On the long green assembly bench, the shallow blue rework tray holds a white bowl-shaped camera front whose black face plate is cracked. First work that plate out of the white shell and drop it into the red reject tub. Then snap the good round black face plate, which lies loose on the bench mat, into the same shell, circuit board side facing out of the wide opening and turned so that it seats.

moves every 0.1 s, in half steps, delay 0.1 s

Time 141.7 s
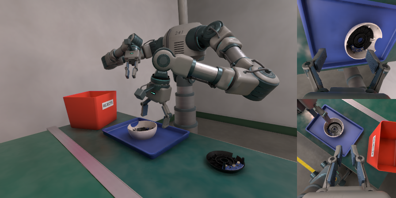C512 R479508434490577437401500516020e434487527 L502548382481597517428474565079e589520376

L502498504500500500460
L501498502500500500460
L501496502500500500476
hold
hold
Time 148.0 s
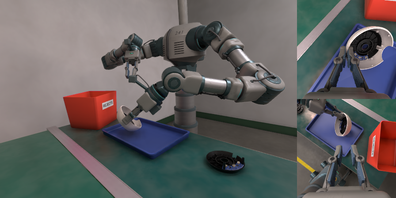C512 R478508434490577437401500516020e434487527 L477545383422560519529507596002e598525382

L483482512473516528500
L486484513473516528500
L487482515473516528500
L489484514471514528500
L490484516470512527500
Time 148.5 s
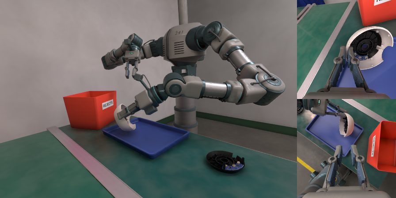C512 R478508434490577437401500516020e434487527 L473541386412544518537539584002e600526384

L492484517470510527500
L492486517470510527500
L493488519469510527500
L495488518469508527500
L499490518468506526500
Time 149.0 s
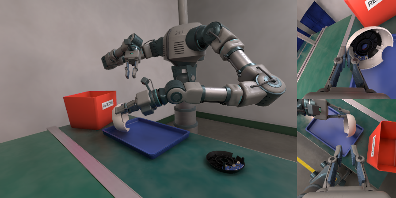C512 R478508434490577437401500516020e434487527 L471539389405526516530570565002e603527385

L502492519468504526500
L505494520468504526500
L506496519468502526500
L507498516468500526500
L510498517468500526500
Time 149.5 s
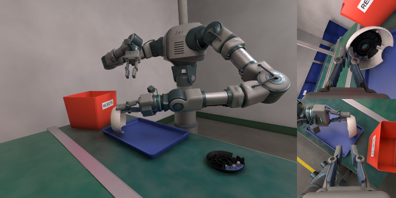C512 R478508434490577437401500516020e434487527 L471538393401507514512591539002e604521380

L510498517471500522500
L509498516477498517500
L506498513482498513500
L504496509487500510500
L502498505494500505500
